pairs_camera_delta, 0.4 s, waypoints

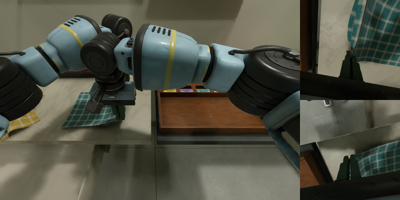R -95 51 416, 0 71 71, -100 0 1, 5. L -99 -70 539, 0 71 70, -100 0 0, 3. Base. Head 0 45. Camera 1202, 0 -71 -71

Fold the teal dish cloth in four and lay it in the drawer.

R: position x=+3 y=+6 z=+6 rotation rx=+0.0 ry=-0.1 rz=+0.0 grip=-1 | L: position x=-6 y=+6 z=+6 rotation rx=+0.0 ry=+0.0 rz=+0.0 grip=+1 | base forward=+0 left=+0 turn_left=+0.0
